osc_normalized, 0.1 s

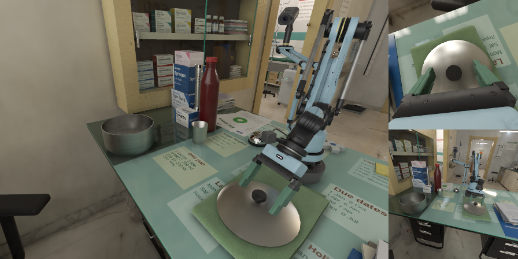R 183 223 71, 48 35 -80, 60 -80 0, 91. Camera 310 598 428, 10 -89 -45, -99 -12 3

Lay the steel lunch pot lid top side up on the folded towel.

[0.000, 0.000, 0.000, 0.000, 0.000, 0.000, -1.00]
